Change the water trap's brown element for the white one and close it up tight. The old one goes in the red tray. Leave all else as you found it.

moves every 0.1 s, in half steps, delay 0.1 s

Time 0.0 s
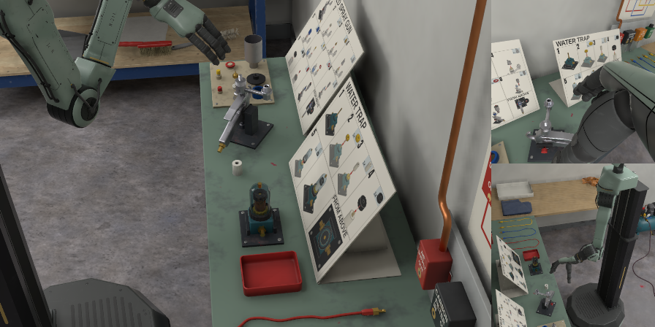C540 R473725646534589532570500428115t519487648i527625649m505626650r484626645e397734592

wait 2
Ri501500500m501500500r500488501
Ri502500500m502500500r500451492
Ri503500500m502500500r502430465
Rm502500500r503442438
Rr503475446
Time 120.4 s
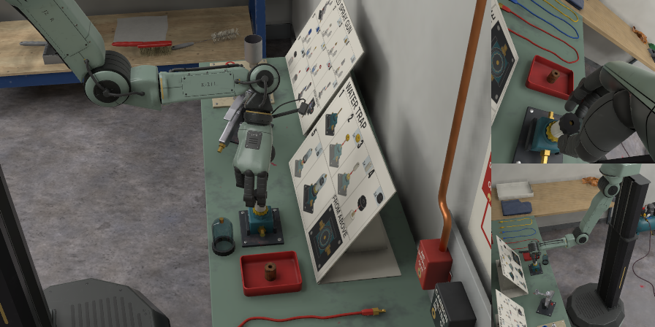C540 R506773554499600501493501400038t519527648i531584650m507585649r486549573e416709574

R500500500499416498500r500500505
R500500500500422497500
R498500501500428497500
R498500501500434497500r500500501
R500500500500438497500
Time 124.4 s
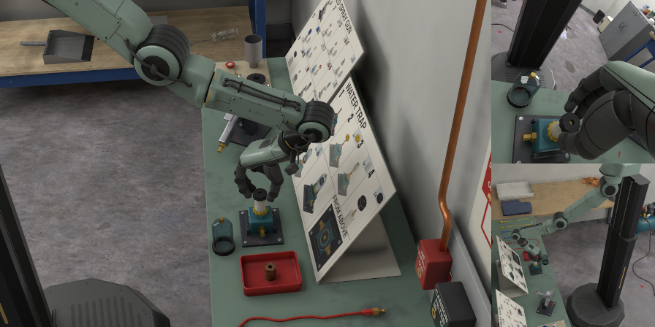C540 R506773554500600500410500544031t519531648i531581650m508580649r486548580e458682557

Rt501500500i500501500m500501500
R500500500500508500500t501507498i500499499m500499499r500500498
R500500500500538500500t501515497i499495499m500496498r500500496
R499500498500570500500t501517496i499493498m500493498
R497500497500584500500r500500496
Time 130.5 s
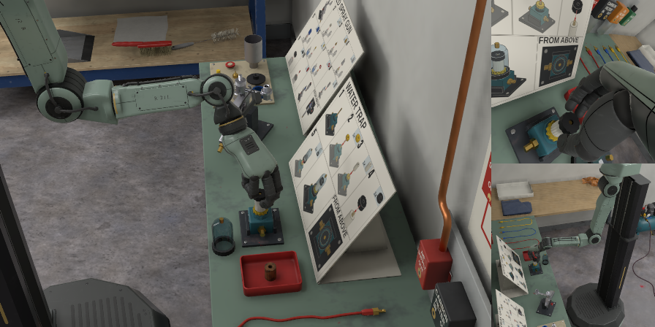C540 R506773554499600500569501428038t519527648i531585649m508585650r486548579e395714570

R500500500502444499500
R500500500502448499500
R501498502502450499500
R501498502502450499500
R500500500502450499500
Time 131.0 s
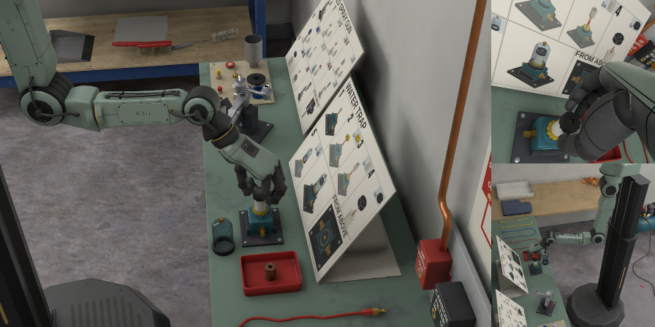C540 R506773554499600500596501472038t519527648i531585649m508585650r486548580e391715569

R502500499502452499500
R502500499502450499500
R500500500502448499500
R500500500500446500500
R500500500500444500500
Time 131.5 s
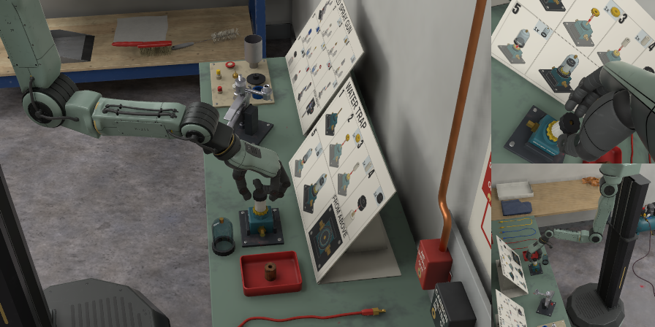C540 R506773554500600500598500521038t519527648i531585649m508585650r486548580e396714567

R500500500501440502500
R499500498501434502500
R500500497501428502500
R500500500501424502500
R500500500500420503500
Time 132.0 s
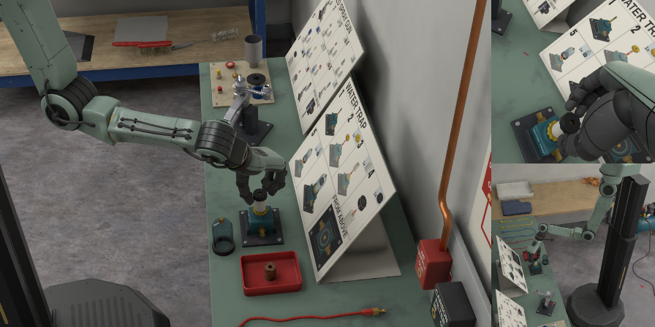C540 R506773554501600500567499574038t519527648i531585649m508585650r486548580e411710559

R500500500500416503500
R500500500500414503500
R500500500500412503500
R500498500500412503500
R500498500498414501500
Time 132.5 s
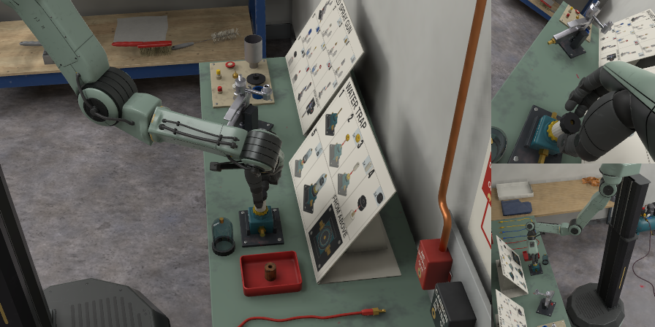C540 R506773553501600500492500600038t519527648i531585649m508585650r486548580e436698552

R500498500498414501500
R498498501497412503500
R498498501497412503500
R498498501497414503500
R500498500497436503500
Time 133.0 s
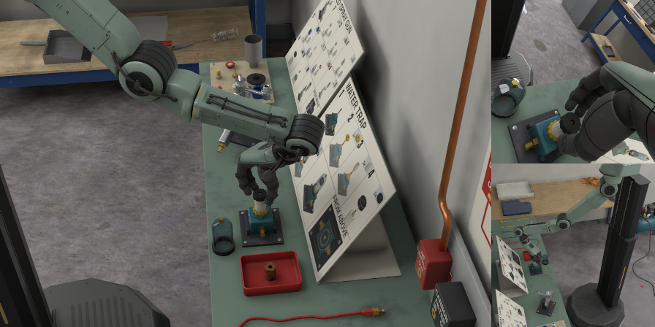C540 R506773554501600501421500561038t519527648i531585649m508585650r486548580e456684556

R500498500497472503500
R500498500498494501500
hold
Ri500501500m500499500
Rt500503500i500498500m500496500
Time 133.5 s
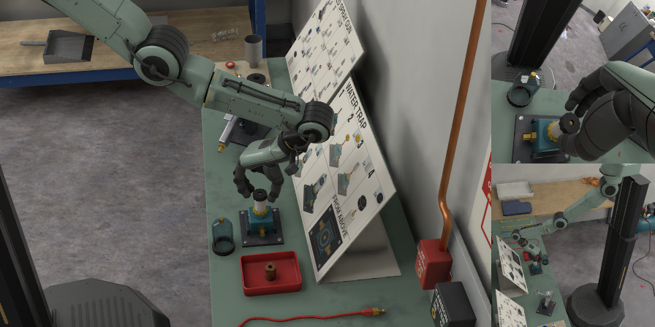C540 R506773554500600501410500543038t519527648i531585649m508585650r486548580e458682557

Rt500504500i500497500m500495500
Rt500504500m500495500
R499498498t500504500i500497500m500495500
R499498498500502500500t500499500i500497500
Ri500497500m500499499
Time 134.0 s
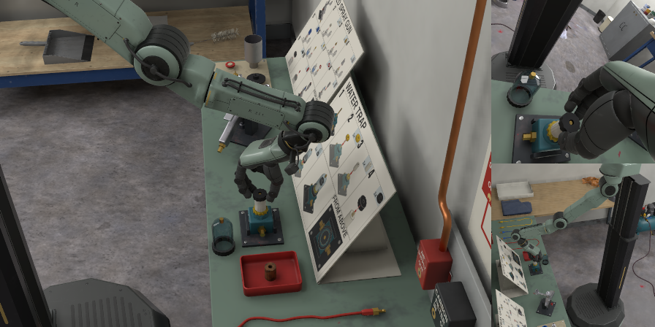C540 R506773554500600500410500544030t519531649i531581649m508579650r486548580e458682557

R500500500500502500500i500497500m500500499
R500500500t501504499i500501500m500497499
R500500500500524500500t501509499i500499500m499494499r500501497
R500500500500560500500r500500496
R499500498500580500500t501508498
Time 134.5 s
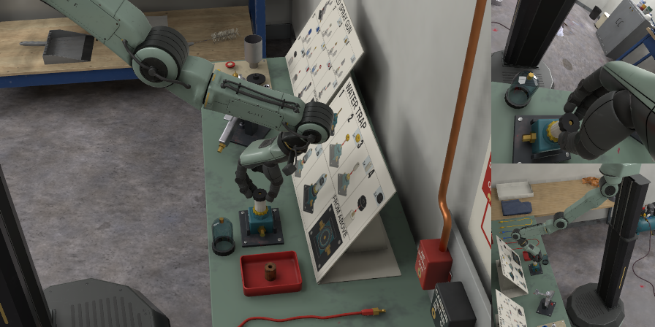C540 R506773554500600500417500556027t519532648i531579650m508578650r486549578e455685555

R499500498500588500500t501510498i499497499m500494498r500500497
R497500500500588500500t501511497i499496498m500493497r500500497
R497500500502588499500t501512497i499495499m500492497r500500497
R497500500502588499500t502514497i499495499m500491497r500501497
R497500500502588499500t502516496i499494499m500491497r500501497
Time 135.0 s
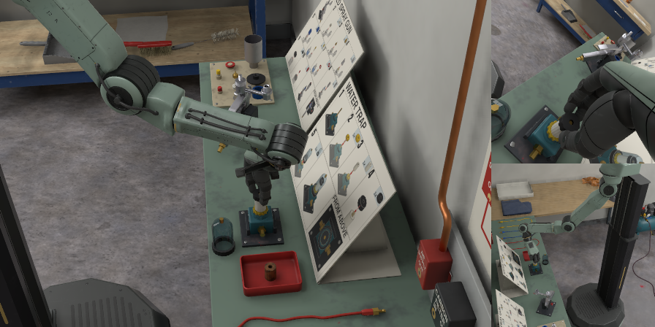C540 R506773554499600500486500599026t519533648i530578649m508577650r486548573e434700552

R497500500502586499500r500501497
R497500500499586498500m500491496r500501497
R498500501499586498500
R498500501499582498500
R498500501502578499500r500502498
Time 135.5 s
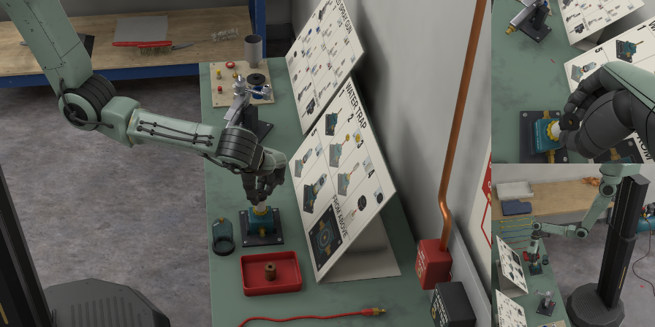C540 R506773553499600500563501578026t519533648i530578650m508577650r486550569e410711560

R498500501500572497500
R498500501499566498500
R498500501499560498500
R498500501499556498500
R498500501499554498500
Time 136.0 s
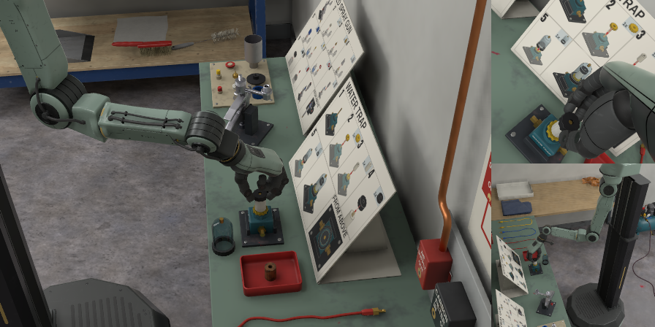C540 R506773553500600501597500525026t519533648i530578650m508577650r486552567e395714567

R498500501499552498500
R498500501500550500500
R500500500500550500500
R500500500497550500500
R498500501497550500500
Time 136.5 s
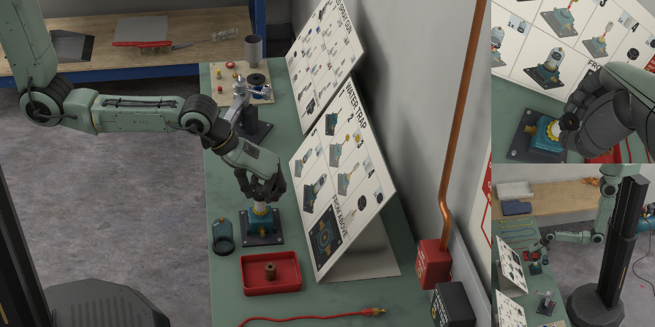C540 R506773553500600501597500476025t519533648i530578650m508577650r486552567e390715569

R500500500500552500500
R500500500500552500500
R501500502498552501500
R501500502498556501500
R500500500500562500500t500516496
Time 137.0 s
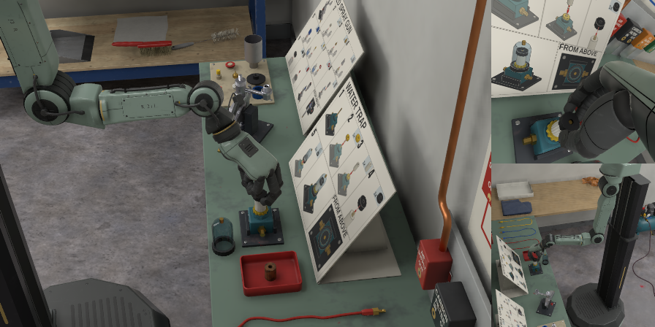C540 R506773554500600500574500432025t520533648i530578650m508577650r486552567e395714570

R500500500500566500500
R501500502500572503500
R502500499500576503500
R502500499500582503500
R500500500500586503500
